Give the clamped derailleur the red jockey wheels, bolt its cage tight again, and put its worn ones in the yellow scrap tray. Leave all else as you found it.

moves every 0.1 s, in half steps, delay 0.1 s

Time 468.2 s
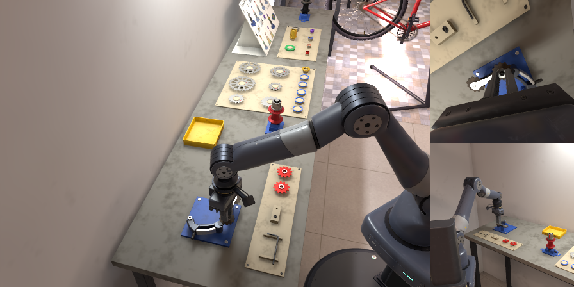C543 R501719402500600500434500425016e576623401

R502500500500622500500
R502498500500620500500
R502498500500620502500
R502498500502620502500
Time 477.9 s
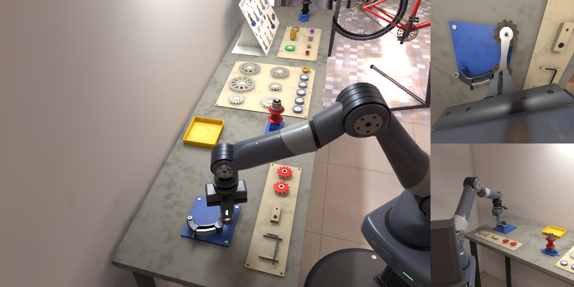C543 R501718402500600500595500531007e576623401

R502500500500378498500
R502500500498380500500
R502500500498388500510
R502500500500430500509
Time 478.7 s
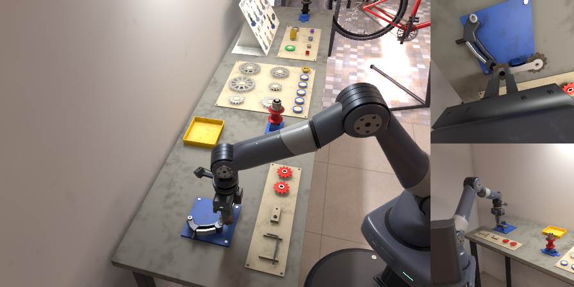C543 R501719402500600500527500596016e576623401

R502498500500596500500
R502498500502616500500
R502498500502622502500
R502498500502620502500
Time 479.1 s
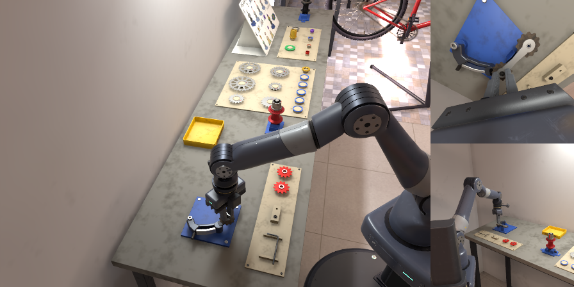C543 R501719402500600500587500549016e576623401

R502498500500620502500
R502498500500620500500
R502498500500622500500
R500500500500622500500
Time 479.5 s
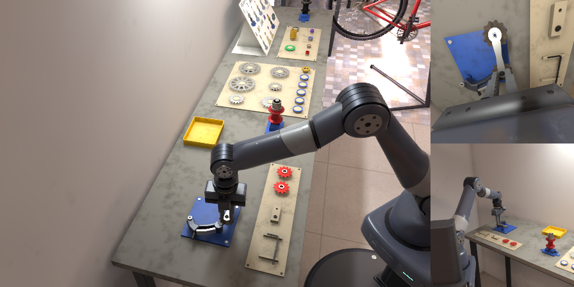C543 R501718402500600500593500462016e576623401

R500500500502620502500
R502498502502618502500
R502498500500618502500
R502498500500620500500
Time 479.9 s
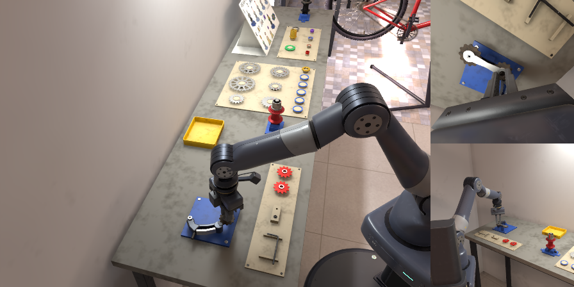C543 R501718402500600500529500404016e576623401

R502498500500622500500
R502498500500618502500
R502498500500620502500
R502500500500622500500
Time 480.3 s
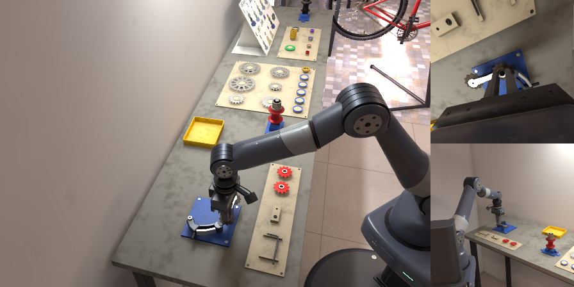C543 R501718402500600500434500425016e576623401

R502500500502622500500
R502498500502620502500
R502498500500618502500
R502498500500620502500
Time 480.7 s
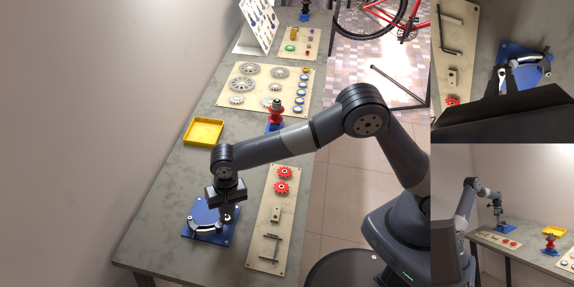C543 R501718402500600500400500504016e576623401

R502500500500620500500
R502498500502620500500
R500498502502622502500
R500498500502618502500
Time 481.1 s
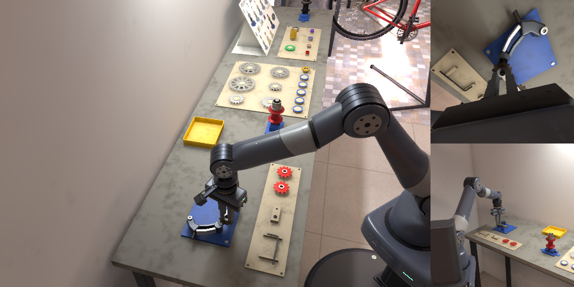C543 R500718402500600500441500581016e576623401

R502498500500612502484
R502500500500570500500
R502498500500526500500
R502500500
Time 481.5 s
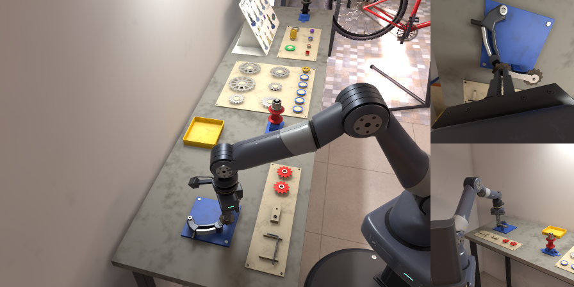C543 R501718402500600500479500598007e576623401

hold
R502500500500500500500
hold
hold
R502500500500450500500
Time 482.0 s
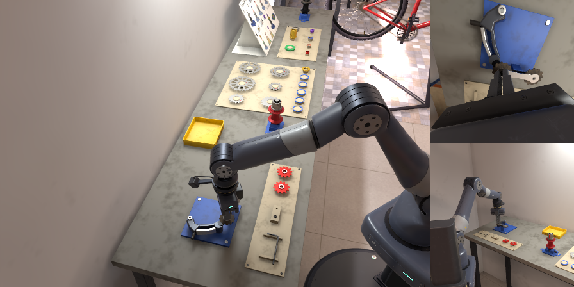C543 R501718402500600500480500598006e576623401

R502500500500400500500
R502500500500382500500
R502500500498382498500
R502500500498380498500
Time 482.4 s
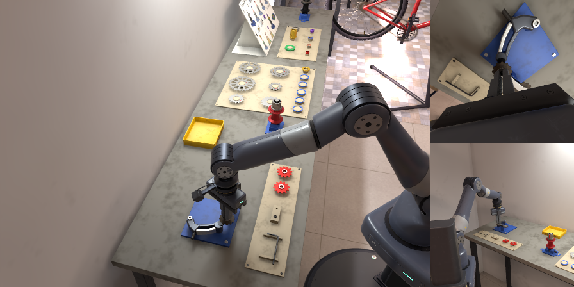C543 R501718402500600500410500544006e576623401

R502500500500380498500
R502500500500380500500
R502500500498378500500
R502500500498380498500
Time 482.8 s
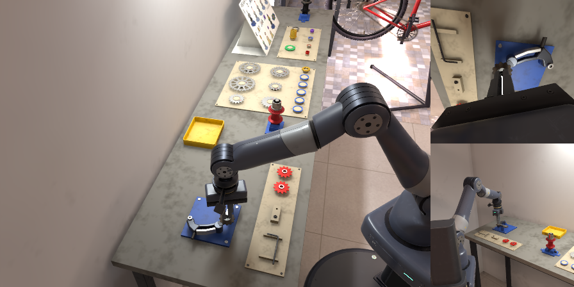C543 R501718402500600500405500468006e576622401

R502500500500378498500
R502500500500380498500
R502500500500380498500
R502500500500378498500
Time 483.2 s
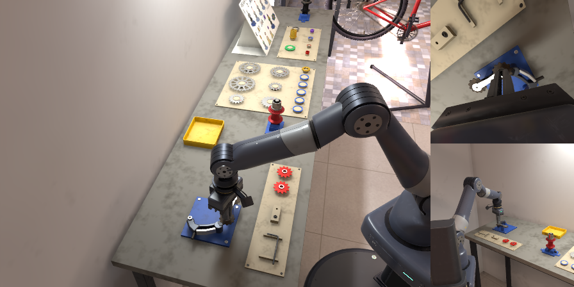C543 R501718402500600500477500403006e576623401

R502500500498378500500
R502500500498380500500
R502500500500380498500
R502500500500382498500
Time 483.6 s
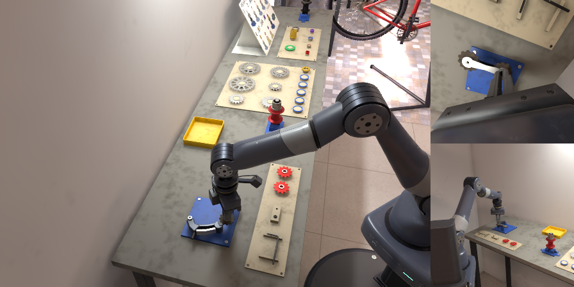C543 R501718402500600500553500415006e576623401

R502498500500380500500
R502498500498378500500
R502498500500380498500
R500498500500382498500
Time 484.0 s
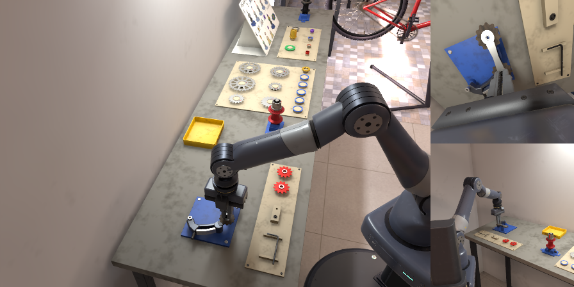C543 R501718402500600500600500499006e576623401

R500496500500380500500
R502496500498380500500
R502496500498380500500
R502496500500378500500
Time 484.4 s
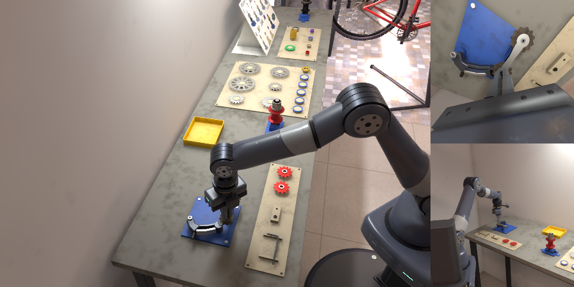C543 R501718402500600500571500570006e576622401

R502496500500388500500
R502498500500430500500
hold
R502498502500496500500
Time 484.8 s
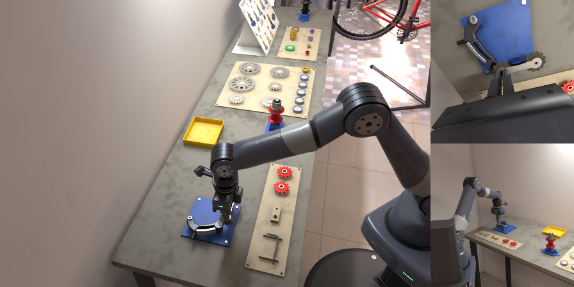C543 R501718402500600500526500597006e576622400

hold
hold
R502496500
R504490501500504500500
R514482504500516500500
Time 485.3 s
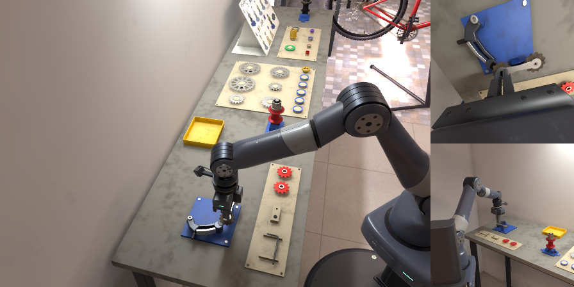C543 R501717402500600500526500597006e577622401

R531478510500536500500
R554486518500566500500
R573498524500590500500
R585504528500602500500
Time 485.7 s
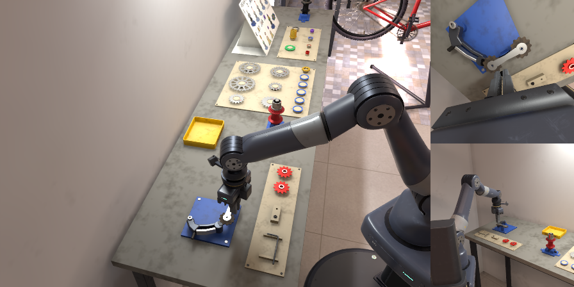C543 R513715407500600500572500569006e585615402

R587504530500606500500
R589504530500608500500
R583508528502602500500
R574518522502584500500
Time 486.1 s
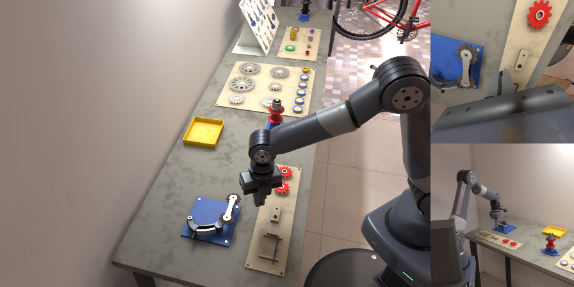C543 R529716412499600500600501507006e597608404

R560528518500562500500
R544530514500542498500
R527526510500524498500
R513516506500510500500
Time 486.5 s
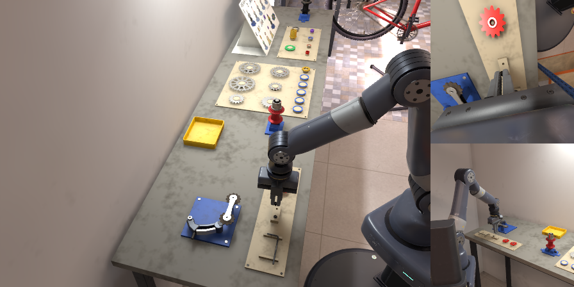C543 R539722415500600500596500473006e600606405

hold
R502498500500500500500
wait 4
R500502500
R502506502
